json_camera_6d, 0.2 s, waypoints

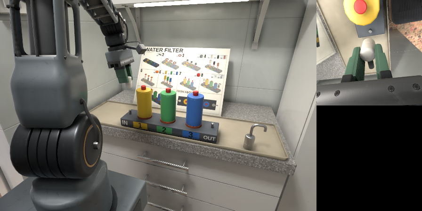R -122 -100 676, 18 92 34, -35 39 -85, 21. Camera 364, -2 -91 -40
{"arm": {"position": [-0.122, -0.100, 0.676], "rotation": [0.918, -0.031, -0.395, -0.354, 0.387, -0.852], "gripper": 0.021}}

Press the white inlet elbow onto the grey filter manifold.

{"arm": {"position": [-0.125, -0.059, 0.696], "rotation": [0.916, -0.032, -0.400, -0.359, 0.381, -0.852], "gripper": 0.000}}
